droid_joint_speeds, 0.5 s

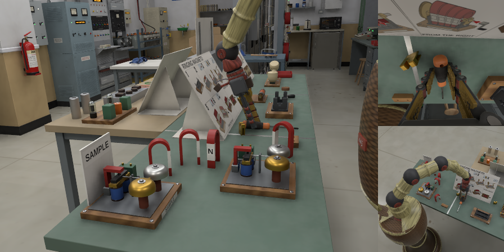R joints 37 50 31 66 -15 50 156, 466 -400 29, -34 0 -94, -2 -100 0, 32. Torso joints 401. Base. Camera 444 798 400, 21 -93 -31, -98 -20 -5

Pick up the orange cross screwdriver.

[0.00, -0.08, -0.02, 0.05, 0.01, 0.07, -0.15, 1.00, 0.000, 0.000, 0.000, 0.000]
